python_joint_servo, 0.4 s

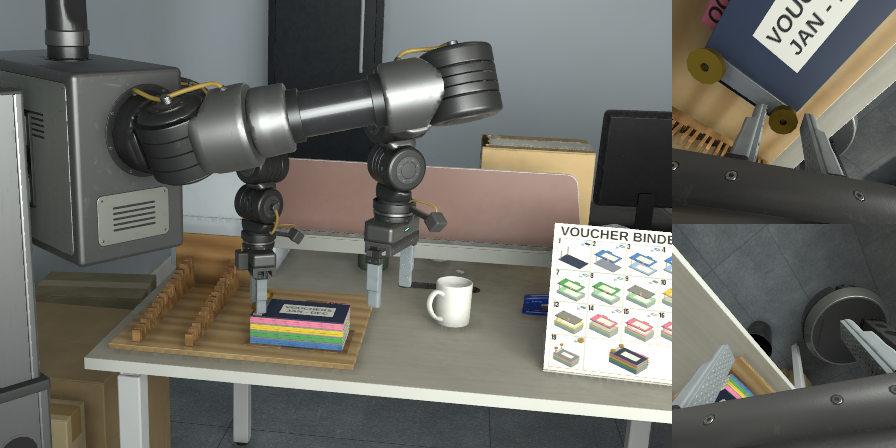R joints 112 49 -121 124 -70 4 56, 432 -330 994, 0 0 -100, -96 -29 0, 110. L joints 84 6 -112 92 -68 -6 -31, 474 58 847, 0 0 -100, -45 -89 0, 36. Torso joints 786. Base. Camera -626 -1259 1489, 68 68 -27, 71 -70 3
right.servo_j([1.952, 0.848, -2.118, 2.171, -1.220, 0.065, 0.971])
right.gripper.move(0.110)
left.servo_j([1.472, 0.111, -1.948, 1.613, -1.182, -0.113, -0.542])
left.gripper.move(0.036)
torso.move(0.786)
base.move(0.000, 0.000, 0.000)

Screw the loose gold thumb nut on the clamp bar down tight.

right.servo_j([1.960, 0.850, -2.116, 2.173, -1.224, 0.072, 0.971])
left.servo_j([1.440, 0.119, -1.883, 1.601, -1.249, -0.136, 0.305])
torso.move(0.783)
